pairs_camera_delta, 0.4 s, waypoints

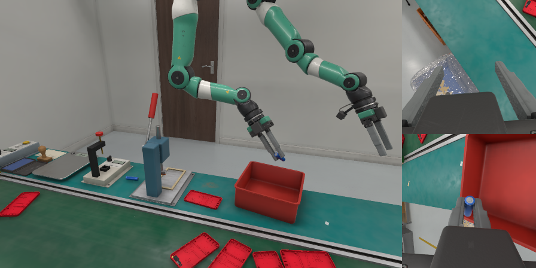R 266 75 802, 49 86 -18, -68 50 54, 13. L 601 49 759, 34 93 -13, -74 18 -65, 80. Base. Camera 1274, 0 -93 -36

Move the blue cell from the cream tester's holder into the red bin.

R: position x=-20 y=+61 z=-11 rotation rx=+7.3 ry=+9.8 rz=+9.6 grip=-13 | L: position x=+0 y=+0 z=+0 | base forward=+0 left=+0 turn_left=+0.0
